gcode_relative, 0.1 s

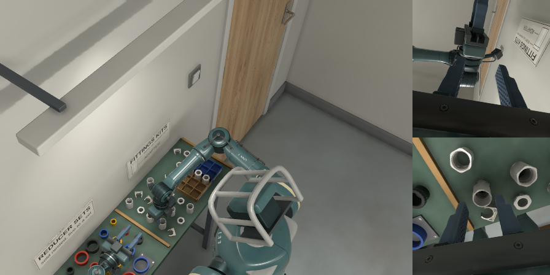R 424 -32 77, 0 -1 -100, -17 -98 1, 39. L 445 118 170, -1 -100 0, 100 -1 0, 44. Base. Camera -111 683 1764, 29 -55 -78, -83 -55 8

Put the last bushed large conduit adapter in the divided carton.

T1 G91 G1 X0.4 Y-0.3 Z-7.3 A0.0 B0.0 C-0.5 S39.1
